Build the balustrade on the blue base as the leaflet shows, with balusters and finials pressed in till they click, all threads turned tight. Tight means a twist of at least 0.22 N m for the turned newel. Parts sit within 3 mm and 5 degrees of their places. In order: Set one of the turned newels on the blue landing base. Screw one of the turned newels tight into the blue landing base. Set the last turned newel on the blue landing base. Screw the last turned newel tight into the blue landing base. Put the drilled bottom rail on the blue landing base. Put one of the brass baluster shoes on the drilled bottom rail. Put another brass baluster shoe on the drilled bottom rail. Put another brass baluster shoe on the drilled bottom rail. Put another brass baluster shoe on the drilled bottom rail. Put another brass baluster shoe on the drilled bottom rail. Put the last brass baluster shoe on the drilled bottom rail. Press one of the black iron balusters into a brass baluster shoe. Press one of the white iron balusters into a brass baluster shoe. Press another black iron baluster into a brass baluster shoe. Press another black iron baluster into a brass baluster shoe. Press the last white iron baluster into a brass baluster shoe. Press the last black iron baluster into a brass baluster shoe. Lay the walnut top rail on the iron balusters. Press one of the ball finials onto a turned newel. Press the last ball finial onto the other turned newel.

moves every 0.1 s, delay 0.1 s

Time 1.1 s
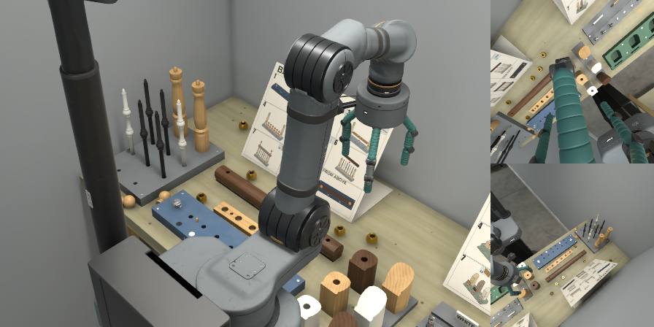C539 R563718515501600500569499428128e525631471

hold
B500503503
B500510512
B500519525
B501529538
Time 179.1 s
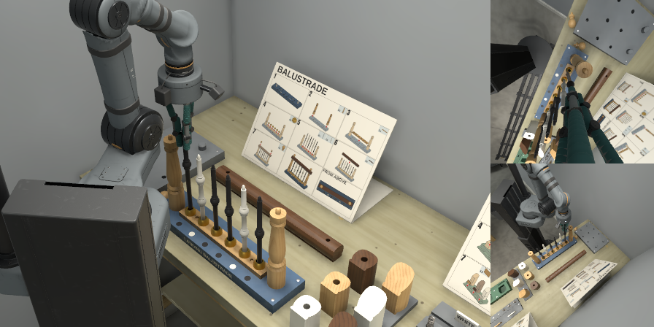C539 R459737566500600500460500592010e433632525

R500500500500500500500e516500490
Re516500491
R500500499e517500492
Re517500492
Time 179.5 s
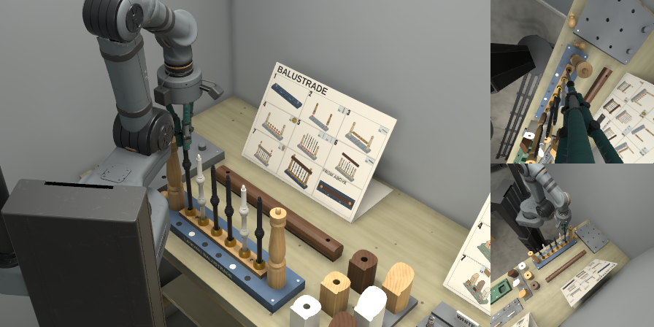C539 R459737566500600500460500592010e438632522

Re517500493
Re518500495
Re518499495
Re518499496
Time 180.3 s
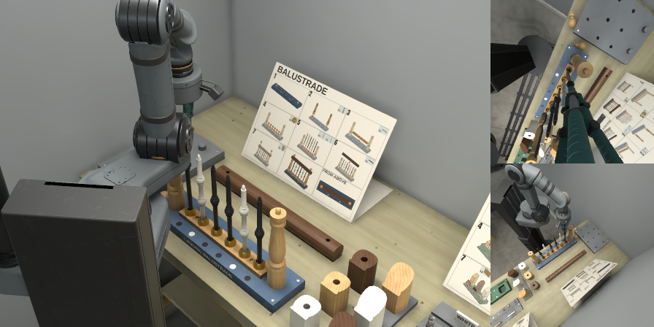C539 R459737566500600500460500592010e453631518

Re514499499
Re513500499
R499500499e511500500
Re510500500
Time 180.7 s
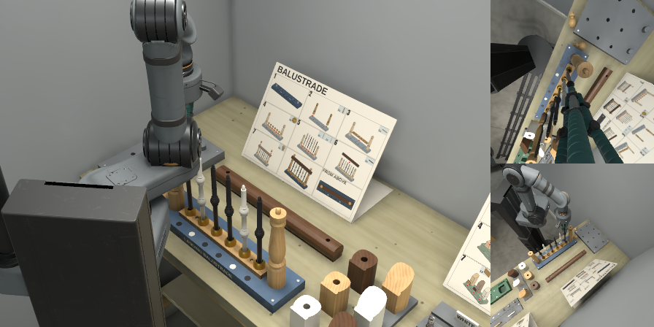C539 R459737566500600500460500592010e459631517

R500499500500500500500e510500500
Re509501500
hold
Re505502499
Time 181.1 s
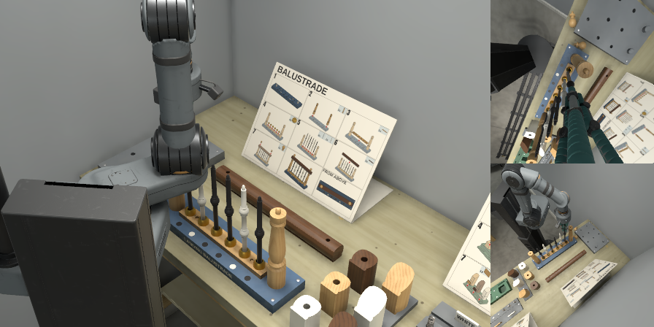C539 R459737566500600500460500592010e463631517

R499500500
Re504504498
R500502500501500501500
R500505499503500501500
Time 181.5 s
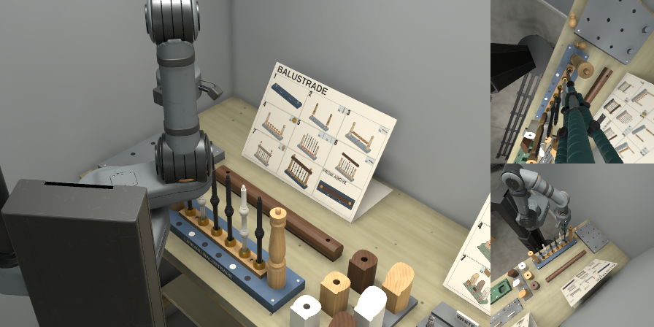C539 R459737566500600500460500592010e465632517

R499508500504500500500
R499510500502500500500
R500512500
R501515499
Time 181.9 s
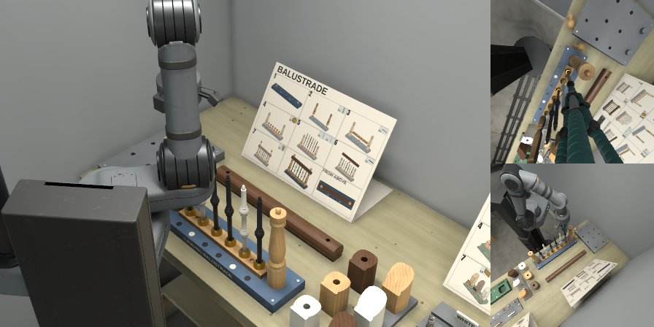C539 R459740566500600504460496592010e465632516

R500517499
R500517500
R500515500e500506510
R500513500e500505506
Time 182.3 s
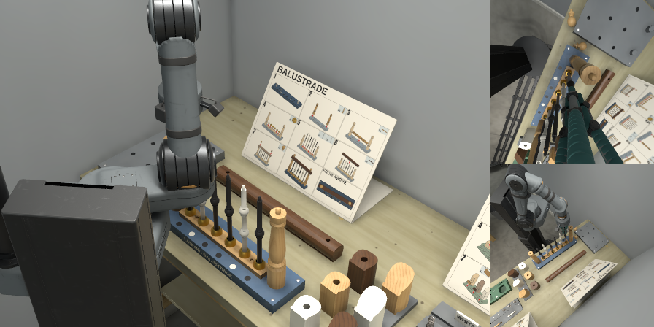C539 R459747566499600504460496592010e464633521

R500510499
R500508500
R500508499
R500509499
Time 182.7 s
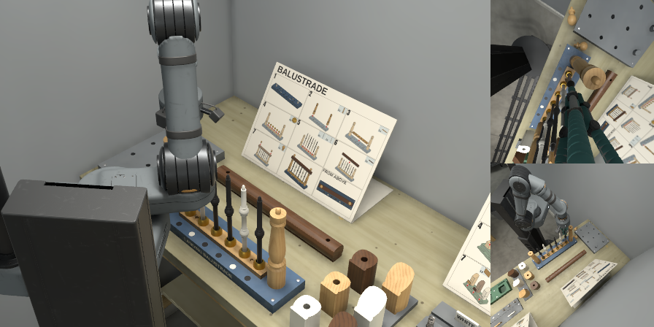C539 R459751566499600504460497592010e464635523

hold
hold
R500503499
R500499499
R499498499
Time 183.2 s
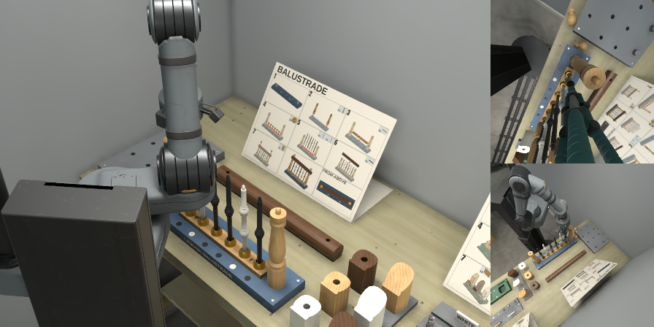C539 R459751566499600504460496592010e464635523

hold
hold
R499498499500500500516
R499499499
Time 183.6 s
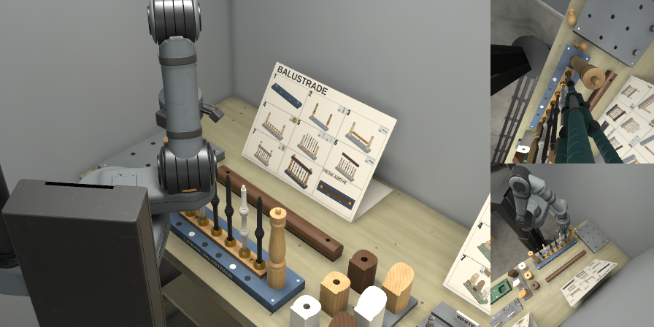C539 R459751566499600504460497592010e464635523

hold
hold
hold
hold
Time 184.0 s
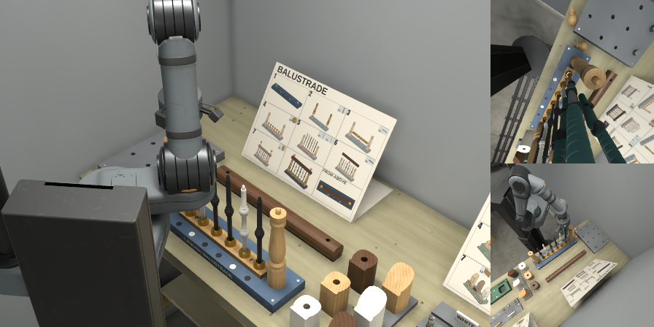C539 R459750566499600504460497592026e464635523

hold
hold
R500488500
R501474501500501500540
R504463504500503500540
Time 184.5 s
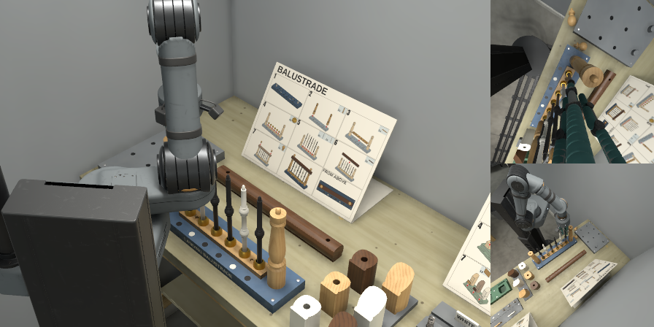C539 R459747566499600504460496592026e464634521

R510459508500506500540
R523467516499513500540
R534483521498520501540
R539506518499523501533
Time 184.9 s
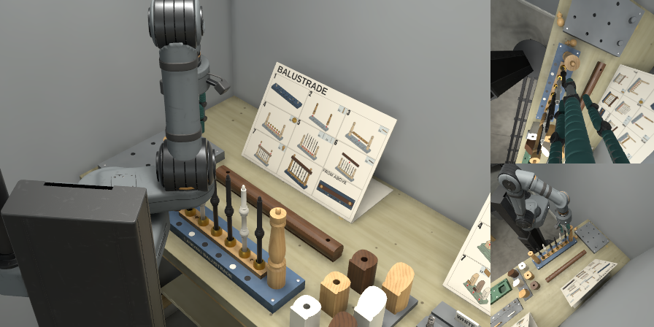C539 R466732571500600504474496597051e466632515

R540525511499523500500
R540533505499522499500
R539535503500521499500
R538537503500522499500e521517520
